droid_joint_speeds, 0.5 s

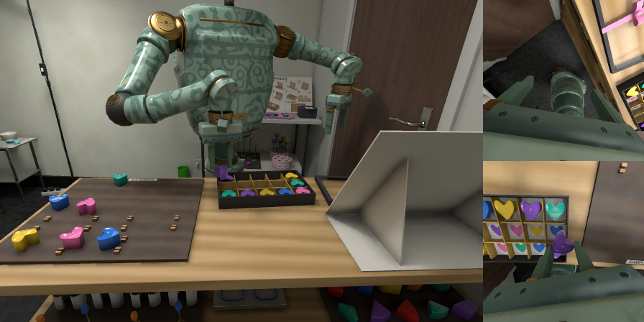R joints 36 36 -47 116 102 -137 -64, 377 -185 93, 0 0 -100, -13 -99 0, 40. L joints 58 66 -68 126 108 -109 113, 353 286 149, 0 -1 -100, 35 -94 0, 110. Torso joints 418. Base. Camera 985 -452 366, -82 45 -37, 47 88 2

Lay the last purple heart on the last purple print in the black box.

[0.23, -0.79, -0.09, -0.74, -0.27, -0.12, -1.30, 0.66, 0.00, 0.00, 0.00, 0.00, 0.00, 0.00, 0.00, 0.00, -0.001, 0.000, 0.000, 0.000]
